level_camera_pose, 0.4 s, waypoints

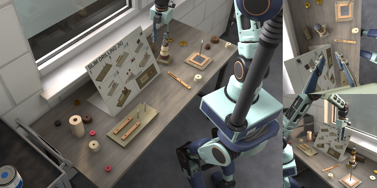R 97 893 1213, 0 100 0, 87 0 -49, 44. Base. Camera 1135, 0 73 68, 100 0 0
R524723553500600500587500451044 B500500500

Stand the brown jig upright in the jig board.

R519731588500600501590500457044
